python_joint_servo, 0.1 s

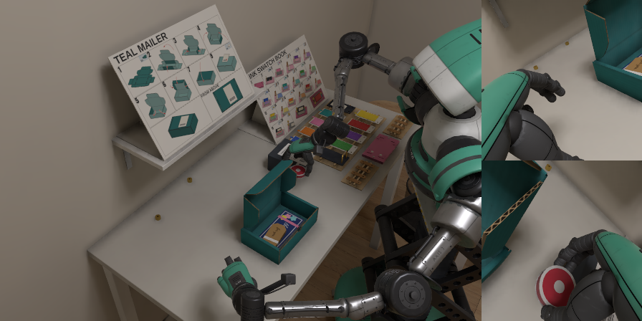R joints 107 50 -115 132 47 -84 114, 426 -144 103, 1 3 -100, 92 -40 -1, 48, tips 15 13 124, 24 76 125, 6 77 125, -10 42 56, -22 41 51. L joints 56 44 -27 54 105 -86 -58, 571 318 121, -11 -42 -90, -56 78 -29, 85, tips 15 3 124, 24 -97 125, 7 -97 125, -10 -40 66, -22 -39 59. Torso joints 255. Base. Camera 524 1011 1112, 6 -76 -64, -100 -7 -1
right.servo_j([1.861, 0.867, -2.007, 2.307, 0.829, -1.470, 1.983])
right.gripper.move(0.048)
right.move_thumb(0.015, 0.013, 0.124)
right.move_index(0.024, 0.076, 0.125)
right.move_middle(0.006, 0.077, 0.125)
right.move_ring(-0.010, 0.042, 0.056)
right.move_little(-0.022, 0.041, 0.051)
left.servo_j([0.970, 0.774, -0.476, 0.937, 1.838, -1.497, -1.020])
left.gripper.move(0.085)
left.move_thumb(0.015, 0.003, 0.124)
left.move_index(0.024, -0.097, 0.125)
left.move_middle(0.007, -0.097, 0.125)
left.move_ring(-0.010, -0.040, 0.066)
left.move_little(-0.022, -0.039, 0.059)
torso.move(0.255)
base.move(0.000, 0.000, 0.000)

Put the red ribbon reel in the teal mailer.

right.servo_j([1.850, 0.688, -1.955, 2.330, 0.931, -1.647, 2.151])
right.gripper.move(0.034)
right.move_thumb(0.017, 0.043, 0.118)
right.move_index(0.022, 0.061, 0.122)
right.move_middle(0.006, 0.062, 0.121)
right.move_ring(-0.011, 0.043, 0.055)
right.move_little(-0.021, 0.041, 0.051)
left.servo_j([0.973, 0.775, -0.475, 0.938, 1.838, -1.499, -1.018])
torso.move(0.254)
